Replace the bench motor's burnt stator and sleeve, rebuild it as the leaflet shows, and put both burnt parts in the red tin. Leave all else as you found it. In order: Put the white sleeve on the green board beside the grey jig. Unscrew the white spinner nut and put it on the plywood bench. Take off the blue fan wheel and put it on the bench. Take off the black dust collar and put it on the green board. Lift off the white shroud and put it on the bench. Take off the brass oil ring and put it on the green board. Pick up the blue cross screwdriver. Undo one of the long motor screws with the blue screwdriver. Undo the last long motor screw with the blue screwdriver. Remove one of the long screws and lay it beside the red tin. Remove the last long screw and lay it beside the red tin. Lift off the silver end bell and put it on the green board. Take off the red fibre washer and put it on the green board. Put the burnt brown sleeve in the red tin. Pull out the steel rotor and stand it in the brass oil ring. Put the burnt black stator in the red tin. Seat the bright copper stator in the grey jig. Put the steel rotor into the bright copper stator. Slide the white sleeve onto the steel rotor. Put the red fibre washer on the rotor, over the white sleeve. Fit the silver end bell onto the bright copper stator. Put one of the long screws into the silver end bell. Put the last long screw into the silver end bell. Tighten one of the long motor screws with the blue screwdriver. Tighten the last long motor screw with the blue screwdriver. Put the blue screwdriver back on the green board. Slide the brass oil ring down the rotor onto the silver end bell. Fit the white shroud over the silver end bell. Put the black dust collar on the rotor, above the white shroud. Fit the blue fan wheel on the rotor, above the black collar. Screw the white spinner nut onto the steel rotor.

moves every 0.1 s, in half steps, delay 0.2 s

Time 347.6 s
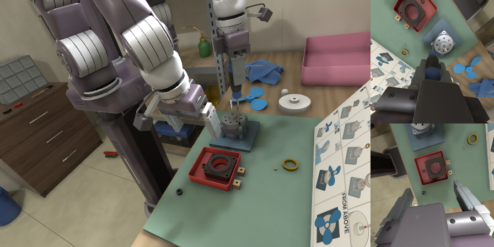C535 R489573344514597522585500447094e451461360 L521562377500600500483500599029e491467428

L497498506501380502500
L496498505501380502500
L494498506500382500500
L494498506500382500500
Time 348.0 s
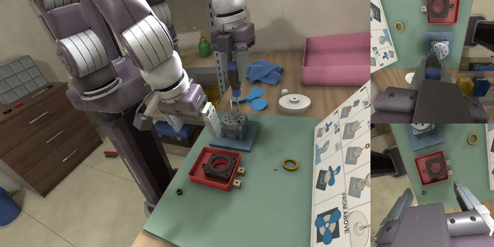C535 R489573344514597522585500447094e451461360 L521561378500600500416500554029e491466429

L493498504500380500500
L494498501500378500500
L494498501500380500500
L496498500500380500500
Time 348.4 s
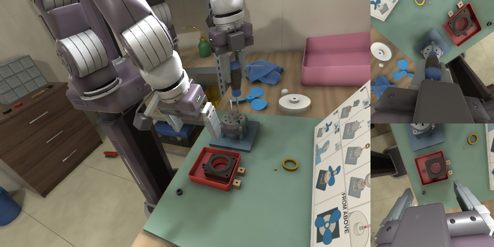C535 R489573344514597522585500447094e451461360 L520561379500600500405500470029e490466429

L495498498500382500500
L496498498500380500500
L498498497498380501500
L498498497497380499500
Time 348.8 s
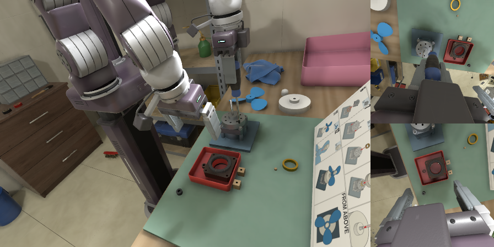C535 R489573344514597522585500447094e451461360 L519561378500600500462500407029e490466429

L499498498499380498500
L500496500500380500500
L502496499500378500500
L503498498500380500500
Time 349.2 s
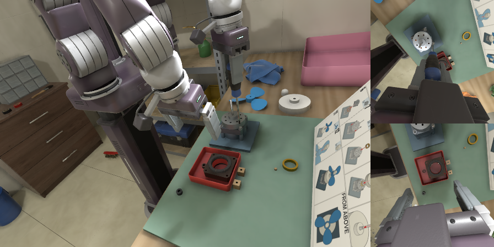C535 R489573344514597522585500447094e451461360 L519561377500600500547500412029e490466428

L503500498500380500500
L504498500499380498500
L504496502499388498500
L502496503499430498500
